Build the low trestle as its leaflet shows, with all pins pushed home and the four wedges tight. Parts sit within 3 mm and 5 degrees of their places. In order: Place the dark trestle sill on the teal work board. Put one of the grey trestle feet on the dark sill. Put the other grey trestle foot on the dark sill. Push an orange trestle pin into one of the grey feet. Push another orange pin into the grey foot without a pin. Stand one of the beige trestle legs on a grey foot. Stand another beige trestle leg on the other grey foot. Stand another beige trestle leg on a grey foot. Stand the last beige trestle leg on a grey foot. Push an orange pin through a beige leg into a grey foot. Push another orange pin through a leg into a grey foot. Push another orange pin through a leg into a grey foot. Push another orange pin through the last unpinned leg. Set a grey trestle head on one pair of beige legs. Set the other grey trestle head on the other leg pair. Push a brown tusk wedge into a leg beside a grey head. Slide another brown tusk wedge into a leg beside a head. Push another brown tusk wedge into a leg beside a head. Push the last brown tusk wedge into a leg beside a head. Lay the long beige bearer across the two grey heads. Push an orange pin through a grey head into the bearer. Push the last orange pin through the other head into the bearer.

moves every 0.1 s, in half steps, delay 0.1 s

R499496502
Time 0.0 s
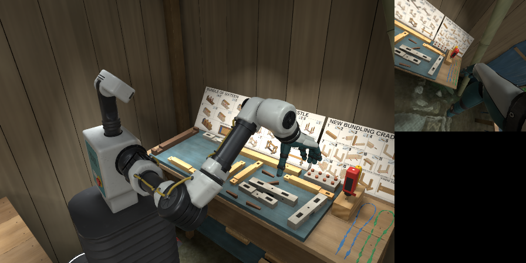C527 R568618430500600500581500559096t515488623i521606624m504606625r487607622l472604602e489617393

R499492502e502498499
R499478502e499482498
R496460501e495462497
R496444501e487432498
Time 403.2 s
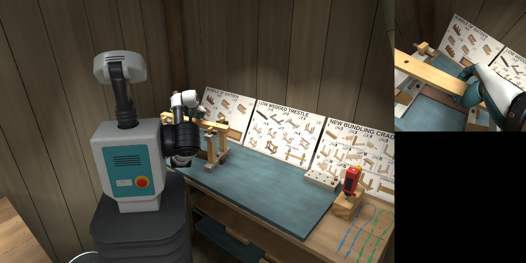C527 R487671621478597512553501585038t515520624i524573625m506573625r490543556l478542551e475671530

Rt500491500i500509500m500509500r500498504l500499504
Rt500495500i500504500m500504500r500497505l501497504
Rt500499500r500499506l501499505
Rt500501500r500499504
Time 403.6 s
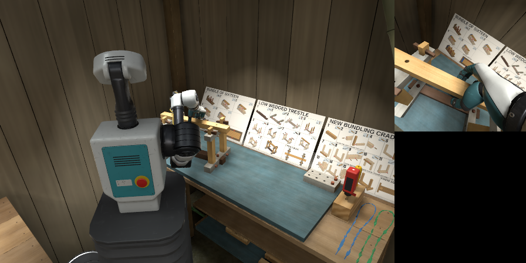C527 R487671621478597512553502585055t515512624i524581625m506581625r490540560l478539555e475671530

Rr500500504l500500503
Rt500501500
Rr500500502l500500502
hold
R498494499
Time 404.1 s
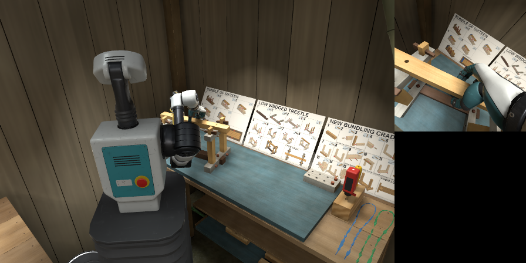C527 R487671621478597512553502585053t515513624i524581625m506581625r490540566l478539559e475671530

R498484499
R498470499
R497442497
R497424497
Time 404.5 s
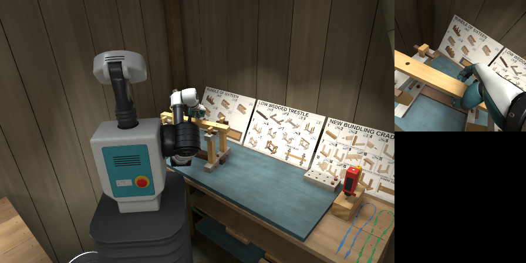C527 R487666621478597512553502585053t515513624i524581625m506581625r490540566l478539560e474669533

R499438496
hold
hold
hold
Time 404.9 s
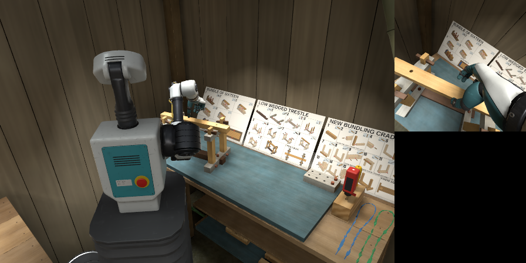C527 R487659621478597512553502585053t515513624i524581625m506581625r490540566l478539560e474665536

R498496499
Ri500501500
Rt500495501i498506502m499491497
Rt500486501i496515501m499474482
Rt500480499i494519499m500467463
Rt500481498i494517497m501476460
